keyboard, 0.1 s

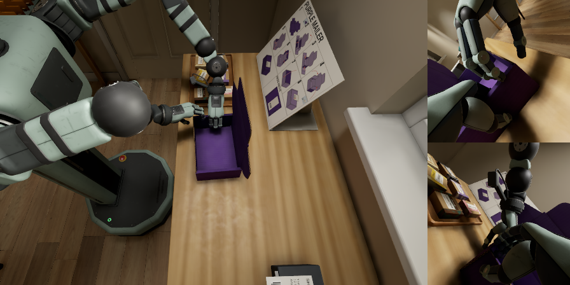R -73 619 435, 35 92 16, 84 -39 38, 39, tips 13 13 104, 18 66 105, 3 65 105, -11 66 102. L -4 665 448, -1 100 -5, -2 5 100, 9, tips 12 -29 104, 18 -51 105, 4 -50 104, -10 -52 102. Base. Camera 1476, 0 88 48, 100 0 0

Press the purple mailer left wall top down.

R> z2 L> z2 index 0 -2 0
